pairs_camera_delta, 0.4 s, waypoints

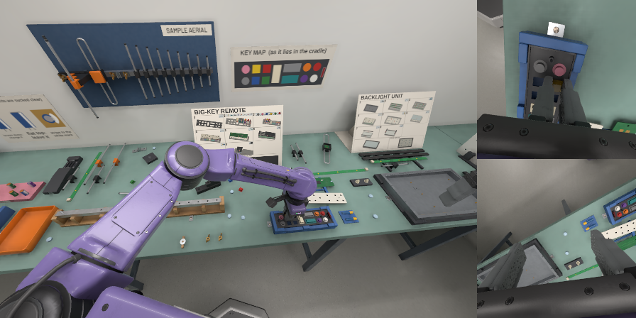R 537 102 400, 0 70 71, -97 -18 17, 94. L 189 214 674, 1 70 72, -10 -71 70, 14. Base. Head 14 46. Camera 1522, 0 -70 -72

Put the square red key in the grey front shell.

L: position x=-1 y=-7 z=-7 grip=+12 | base forward=+0 left=+0 turn_left=+0.0
